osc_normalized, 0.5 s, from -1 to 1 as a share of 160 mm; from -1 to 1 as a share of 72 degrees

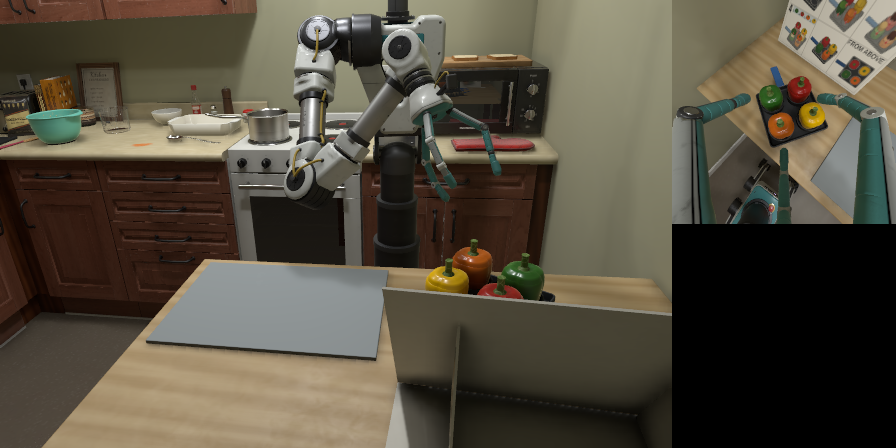R 467 94 232, 53 35 -77, 15 -93 -32, 114, tips 0 -64 200, 55 31 200, -55 32 200. Base. Camera 1356 -89 544, -91 -7 -40, -5 100 -4

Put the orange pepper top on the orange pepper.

[-0.001, -0.002, 0.003, 0.000, 0.000, 0.000, -0.37, 0.000, 0.000, 0.000, 0.000, 0.000, 0.000, 0.000, 0.000, 0.000, 0.000, 0.000, 0.000]
